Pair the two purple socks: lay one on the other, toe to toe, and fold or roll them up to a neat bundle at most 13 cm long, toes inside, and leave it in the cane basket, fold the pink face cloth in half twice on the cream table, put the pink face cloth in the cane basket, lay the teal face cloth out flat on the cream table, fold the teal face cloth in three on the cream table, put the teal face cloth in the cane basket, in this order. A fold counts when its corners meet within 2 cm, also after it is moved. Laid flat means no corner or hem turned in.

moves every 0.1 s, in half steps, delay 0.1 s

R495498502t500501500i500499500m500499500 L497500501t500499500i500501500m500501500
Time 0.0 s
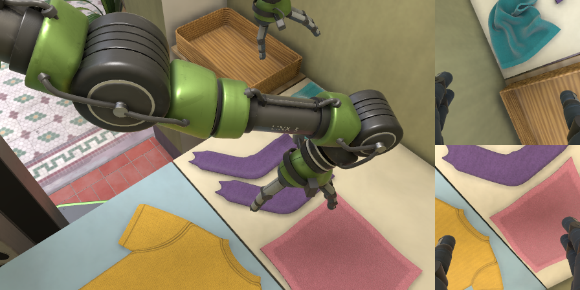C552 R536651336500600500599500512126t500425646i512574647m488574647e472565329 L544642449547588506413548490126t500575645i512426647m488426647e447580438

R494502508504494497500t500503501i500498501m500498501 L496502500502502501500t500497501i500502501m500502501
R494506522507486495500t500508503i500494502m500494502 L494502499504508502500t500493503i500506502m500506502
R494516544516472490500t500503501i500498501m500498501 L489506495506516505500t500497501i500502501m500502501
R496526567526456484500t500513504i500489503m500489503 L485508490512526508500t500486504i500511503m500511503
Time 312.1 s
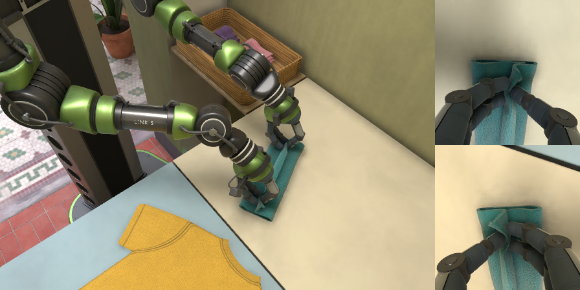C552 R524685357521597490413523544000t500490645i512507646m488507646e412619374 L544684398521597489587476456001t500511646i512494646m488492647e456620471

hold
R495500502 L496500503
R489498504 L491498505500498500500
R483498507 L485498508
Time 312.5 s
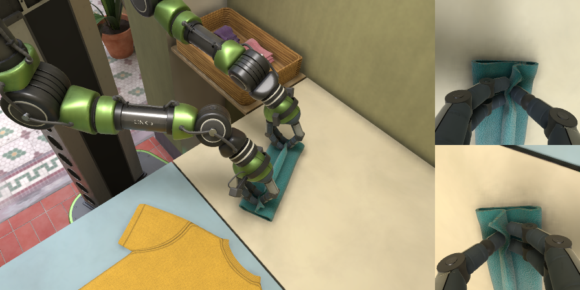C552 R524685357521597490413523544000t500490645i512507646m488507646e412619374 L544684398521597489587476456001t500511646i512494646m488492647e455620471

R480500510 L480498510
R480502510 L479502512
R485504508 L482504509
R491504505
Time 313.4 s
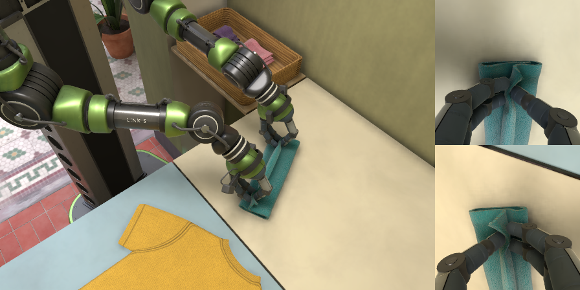C552 R520685359521597490413523544000t500490645i512507646m488507646e408620375 L540684400521597490587476457001t500511646i512494646m488492647e453620474

R492500503t500489500i500512500m500513500 L494502504t500509499i500486500m500488499
R491500505t500488501i500513501m500514501 L492502503t500511500i500485501m500488500
R489500504t500489501i500510501m500511501 L489500504t500510500i500487500m500489500
R486500506t500496500i500505500m500505500 L486500506t500504500i500495500m500495500
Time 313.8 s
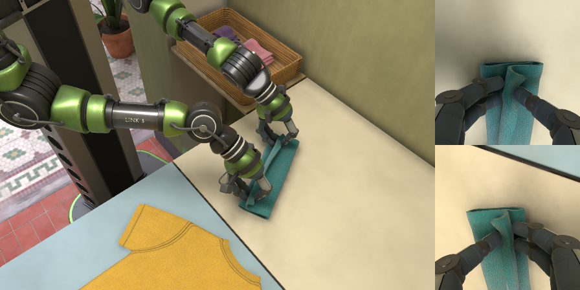C552 R519685359521597490413523544017t500482645i512516646m488516646e407620375 L539684401521597490587476457017t500518645i512484646m488484646e452620474

R480498508501500503500t500499500m500501500 L480498508503500504500i500499500m500499500
R469494514503500508500 L472494513503500508500
R464488514505500513500m500501500 L466488515505500512500m500500501
R478470509508498520500 L475472510509500518500
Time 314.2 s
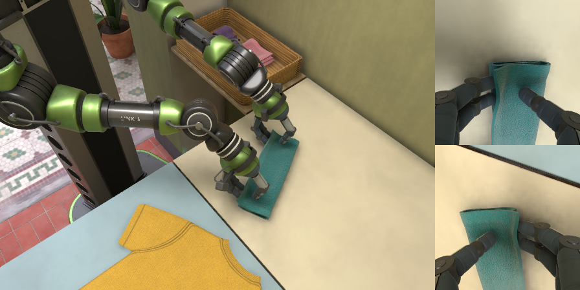C552 R516684361519598490413522544026t500478645i512521646m488521646e405620375 L536684402519598491587478456026t500522645i512479646m488479646e451620476

R504454500514496527500t500496500i500504500m500504500 L496458500514498527500t500503500i500496500m500496500
R555458482519494538500 L541460475517494537500
R596476467522492546500t500496500i500504500m500504500 L581476457521492548500t500504500i500496500m500496499
R609496464521490544500t500497500i500503500 L594494452520492545500t500503500i500497500m500497500
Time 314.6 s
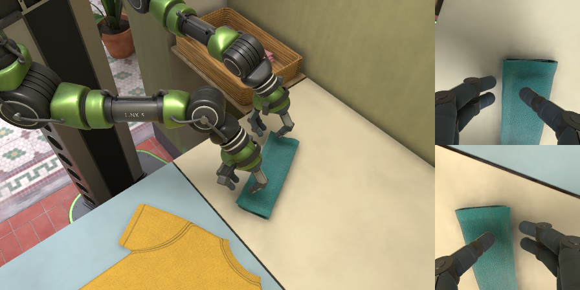C552 R516678361504600498410505543031t500476645i512523646m488523647e412619374 L534678403505600498590494457030t500524645i512477646m488477647e455620472

R589508468516492535500 L579506461517494537500
R549508482510496520500 L544508477510496520500
R517502493503498508500 L515502492505498509500
hold
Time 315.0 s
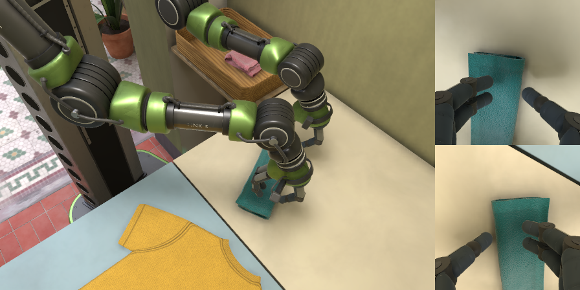C552 R532678356481598508410479538036t500473645i512526646m488526647e441610370 L549678395481598508590521461035t500527645i512474647m488474647e476617453

hold
hold
hold
hold
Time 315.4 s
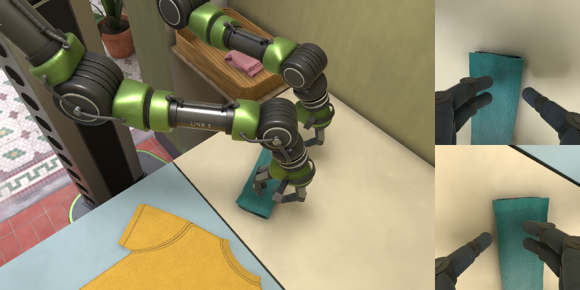C552 R532678356480598508410479538036t500473645i512526646m488526647e442610369 L548678395480598508590522462036t500527645i512474647m488474647e477617452

hold
R497500501 L497500501
hold
R500502500
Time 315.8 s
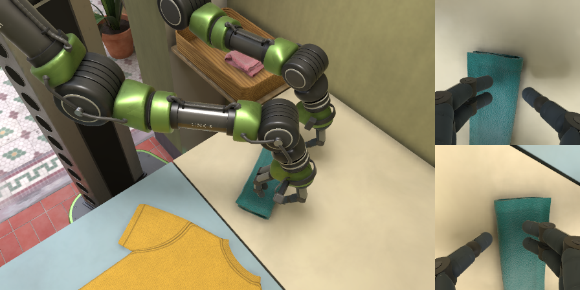C552 R532678356480598508410479538036t500473645i512526646m488526647e442610369 L549678395480598508590522462036t500527645i512474647m488474647e477617452

L500502500
hold
hold
R488502501498500495500t500499500i500501500m500501500 L493504505498500495500t500501500i500499500m500499500
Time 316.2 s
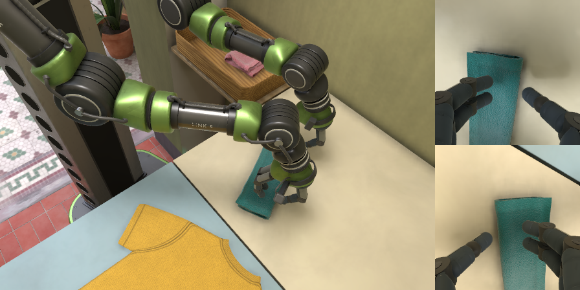C552 R532678355480598508410479538036t500473645i512526646m488526647e442610369 L549678395480598508590522462036t500527645i512474647m488474647e478617452

R479506503496500489500t500497500i500503500m500503500 L485506513496500489500t500504500i500497500m500497500
R462512504494500481500 L471512524492500480500
R452514503490500475500t500497500i500504500m500504500 L463514531488500474500t500504500i500496500m500496500
R450518502490500475500t500498500 L463520531488500474500
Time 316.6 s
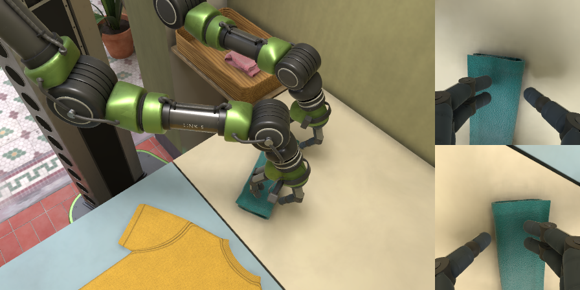C552 R530679356486599506409485538040t500471646i512528646m488528647e436613370 L547679397486599506591516461040t500530645i512472647m488472647e473618456

R459522502491500478500 L470522525491500478500
R477530502 L482530514
R491534500 L492534507
R498530499 L497530501499500497500
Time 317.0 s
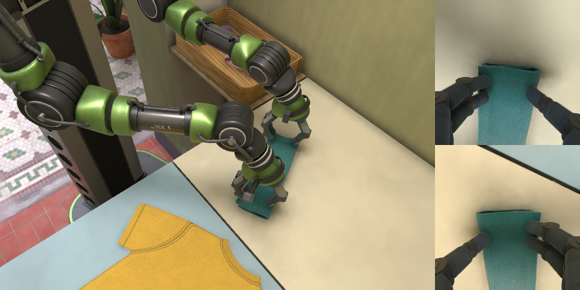C552 R523682356499600501408499539044t500469646i512531646m488530647e422617372 L542683401499600500592501461045t500532645i512470647m488470647e462620465

R500522500 L499522502
R497512501 L499512502
hold
L497504501
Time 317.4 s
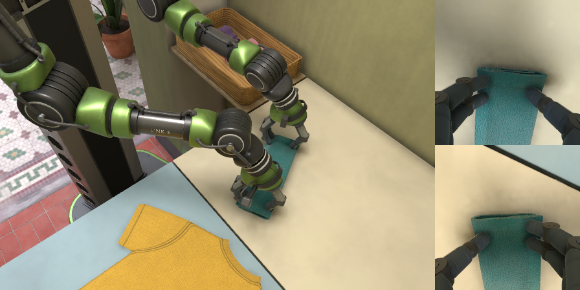C552 R523686356500600501408499539044t500469645i512531646m488530647e422617372 L542687402500600500592500461045t500531645i512470647m488470647e462620465

hold
R500494500 L498494499t500500501
R500482500 L500482500m500501500
R504470500501502503500i500499500m500499500 L502470496502500505500t500499500i500501500
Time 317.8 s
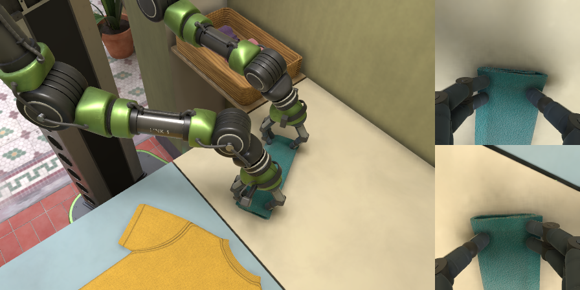C552 R523686356500600501408499539045t500469645i512531646m488530647e422617372 L542686401500600500592500461045t500532645i512470646m488470647e462620465

R513462500503502508500t500503500i500497500m500497500 L509462491505500509500t500496500i500503500m500503500
R530466499509504518500t500505499 L521464479508502520500t500494498i500504499m500504499
R541474498512504526500t500509498i500494499m500493499 L531474468512504526500t500491498i500507499m500507499
R544484497511504528500t500501500i500499500m500499500 L534482467511504528500t500498500i500502500m500502500
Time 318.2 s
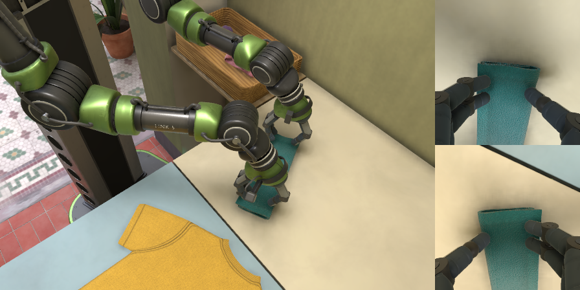C552 R525680356495600503408495540041t500471645i512529646m488528647e426616372 L543681400495600502592506461040t500529645i512472646m488472647e465620462

R534488499509502522500t500504499i500496499m500496499 L526490475509504522500t500498500i500502500m500502500
R518492500506502514500t500498501i500500501m500501500 L513494486t500503501i500499501m500499501
hold
Rm500501501 L497498501502500501500
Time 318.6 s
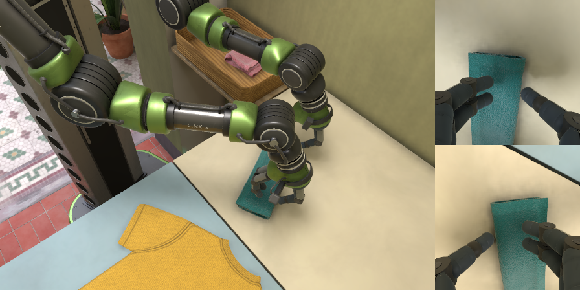C552 R531678355481598509411479541033t500475644i512525646m488525646e440610369 L548678395481598508589521459033t500525645i512475646m488475646e476617453

hold
R500502500
R500504500 L500504500
R502514501 L499514497
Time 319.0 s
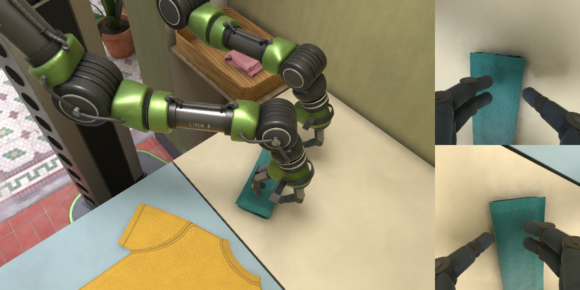C552 R531678356480598509411478541036t500473645i512526647m488526647e441610369 L548678395481598509589522460036t500527645i512474647m488474647e477617452

R501528503 L500526496
R500544504498498499500 L499542493
R498552504 L501550494
R499546502 L500544496
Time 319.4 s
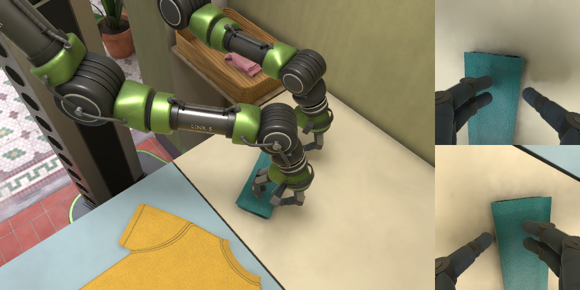C552 R531682356480598509411478541036t500473645i512526647m488526647e442610369 L548682395480598509589522460036t500527645i512474647m488474647e478617452

R499532502 L499532497
R499516502
L497508501
hold
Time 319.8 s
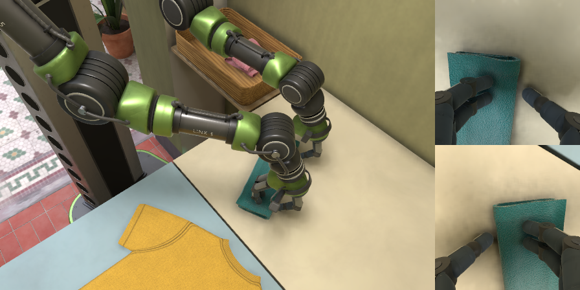C552 R532688356480598509411478540035t500474645i512526647m488526647e444609369 L549688394481598509589522460036t500527645i512474647m488474647e479616451

Rt500499501
Lt500501501
R497506501t500498501 L497504501499500502500
L496506503m500500499
Rt500503501i500495500m500495500 L495508502t500497501i500505500m500505500
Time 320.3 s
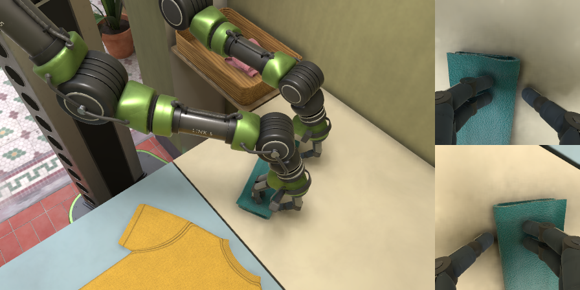C552 R532688356481598508411479540035t500474645i512526647m488526647e444609369 L549688394481598509589521459035t500526645i512474647m488474647e479616451

R495506502t500504501i500494500m500494500 Lt500496500
R492508503t500505500 L491508505t500495500i500505500
R488508505t500506500i500494500m500494500 L488508505t500495500i500505500m500506500
R488506505t500506500i500494500m500494500 L486506506t500495500i500505500m500506500
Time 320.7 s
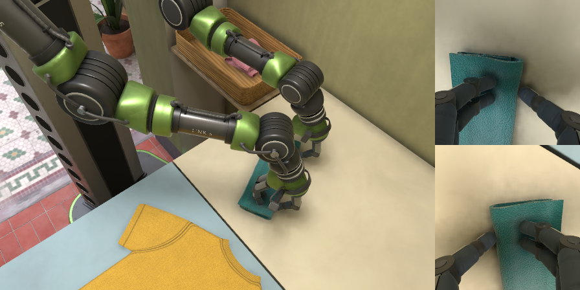C552 R532688356481598508411479540027t500478646i512522647m488522647e443609369 L549688394481598508589521459027t500522645i512478647m488478647e479616451

R488506505t500505500i500494500m500494500 L488506507t500496500i500505500m500506500
R488506505t500505500i500494500m500494500 L488506505t500496500i500505500m500505500
R488506505t500506500i500494500m500494500 L488506505t500496500i500504500m500505500
R488508505i500494500m500494500 L488508505t500496500i500504500m500505500
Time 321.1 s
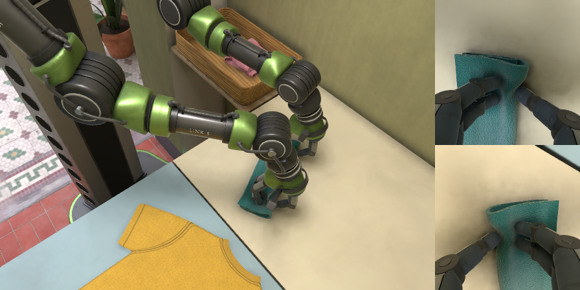C552 R530688357481598508411479540016t500483646i512517647m488516647e442610370 L547688395480598509589522459016t500518645i512484646m488485647e477617452

R488508505t500502499i500494499m500494499 Lt500495500i500504500m500505500
R487510505i500493499m500493499 L490508506t500495500i500504501m500505500
Ri500493499m500493499 L490508506t500499500m500505500
R489508504 Li500505500m500506500
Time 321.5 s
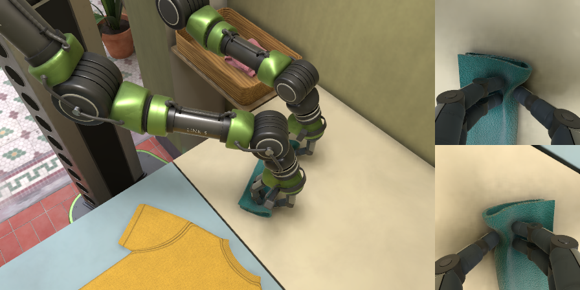C552 R529688357481598508411479540014t500481647i512513647m488512647e441610370 L546688395480598509589521459011t500516646i512488647m488488647e477617453

Rt500505498i500497499m500498499 L491510505i500506500m500506500
Rt500511496i500494497m500495497 Lm500506500
R495508502500500500500t500516494i500491496m500491496 L494510504i500506500m500501499
Rt500517494i500490496m500490496 Lt500495498i500503498m500504498
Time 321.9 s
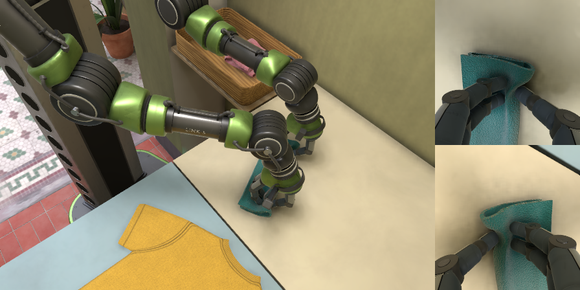C552 R529688358481598508411479540012t500481646i512511646m488510646e440611370 L546688395480598509589521459010t500518647i512491647m488491648e476617453

R496508500t500516494 Lt500490496i500506497m500508497
Lt500485494i500510495m500511496
Lt500484494i500511495m500513495
Li500510496
hold
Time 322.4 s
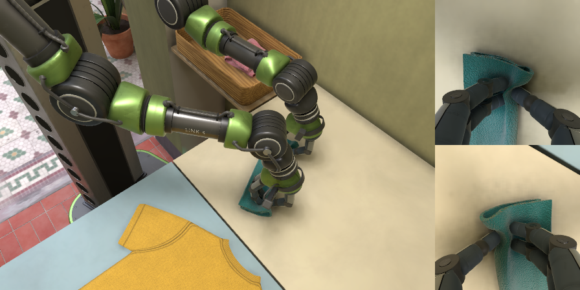C552 R528688358481598508411479540010t500483646i512511646m488510646e440611370 L545688395480598509589522460003t500513644i512493646m488492647e476617453

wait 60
R495506502 L496506503501500498500
R489496504499500497500 L491498505498500495500
R480482508495500491500 L482484509496500489500
R464458514491500482500 L469458514492500480500
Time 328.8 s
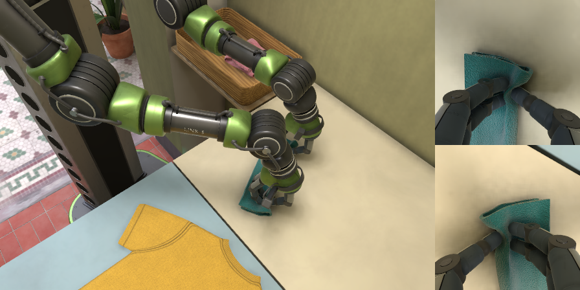C552 R528687358482598508411480540006t500485645i512509645m488509646e439611370 L545687396482598508589520459003t500513645i512493646m488493646e475617454

R453432519488502474500 L455432520488500474500m500510496
R442412523490502475500 L444412524488500474500t500489495
R438402523492502480500 L439404524491500478500
R437400520495502487500 L441402520
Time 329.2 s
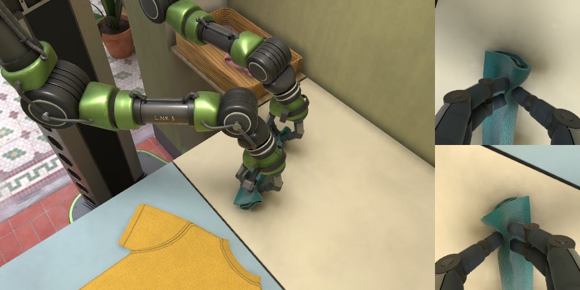C552 R521675361496600502409495541005t500486644i512509645m488508645e423617373 L537675399496600502591505459002t500513645i512494646m488494646e463620463

R438402517 L443402517498502495500
R441406516498502499500 L446406516
R446412516 L448412515500502500500
R455430514 L458432513
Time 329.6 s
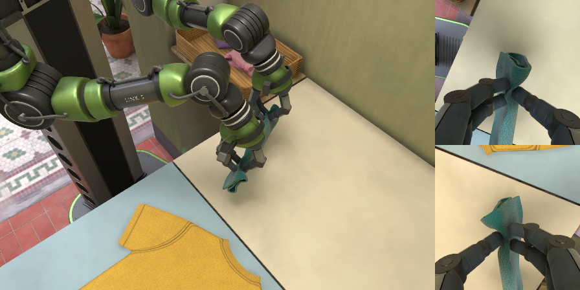C552 R510658364500600500409500543005t500486644i512509645m488508645e410620375 L528658402500600500591500458002t500514645i512494646m488494646e456620471

R466452510 L471452510
R482476505 L484476506
R493490501
L497500501
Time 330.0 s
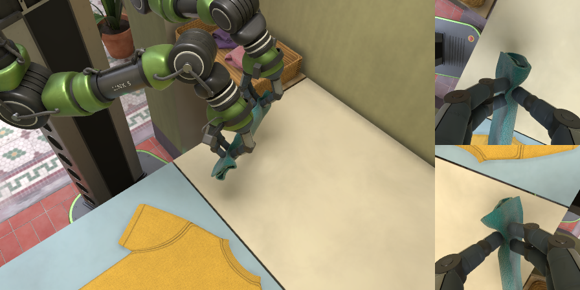C552 R505649366500600500410500543005t500486644i512509645m488508645e407620375 L523649403500600500591500458002t500514645i512494646m488494646e454620473

hold
hold
hold
hold
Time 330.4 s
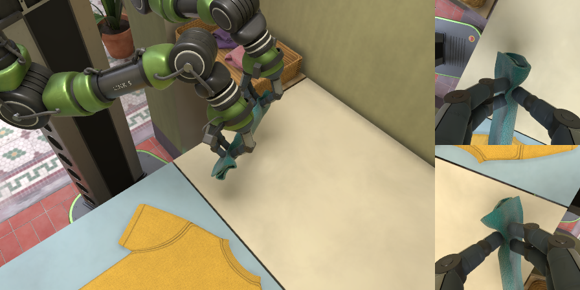C552 R505649365499600500410499543005t500486644i512509645m488508645e407620375 L523649403500600500591500458002t500514645i512494646m488494646e454620473

R497502501 L497502501
L496502503
hold
hold
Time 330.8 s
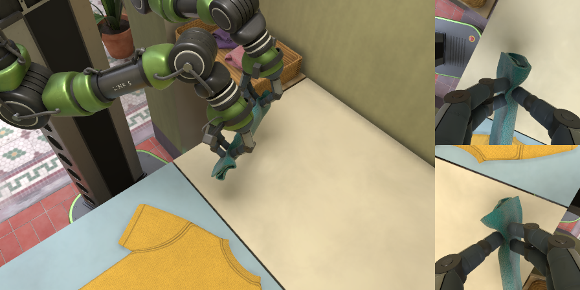C552 R505649366499600500410499543005t500486644i512509645m488508645e407620375 L523649403500600500591500458002t500514645i512494646m488494646e454620473

hold
R497502501
B500500501
B498498510
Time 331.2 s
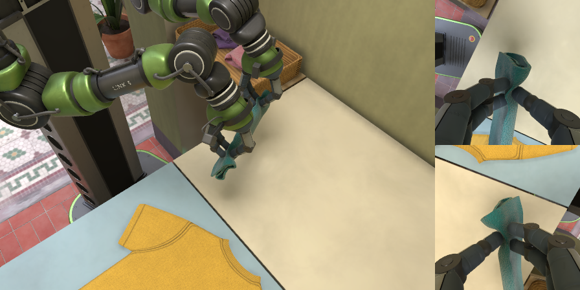C552 R505649366499600500410499543005t500486644i512509645m488508645e407620375 L523649403500600500591500458002t500514645i512494646m488494646e454620474

B495495526
L497500501 B491491543
B489489556
B488488563
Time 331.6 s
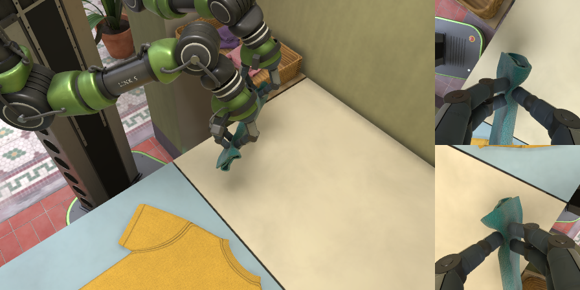C552 R507649374499600500406499534005t500486644i512509645m488508645e408620374 L522649413500600500594500466002t500514645i512494646m488494646e448620476

B488488563
B489489557
B491491545
B495494529
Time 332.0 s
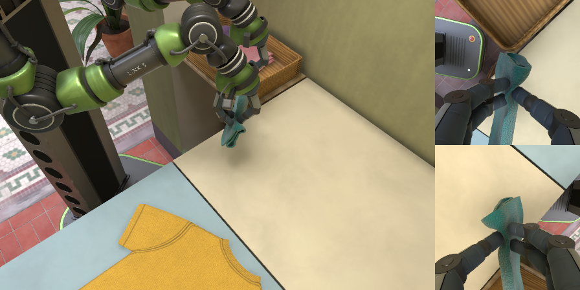C552 R509649390499600500401499517004t500487644i512509646m488508645e412620373 L516649431500600500599500484002t500513645i512494646m488494646e432620480

B498498514
B499501513
B499503526
B498504544
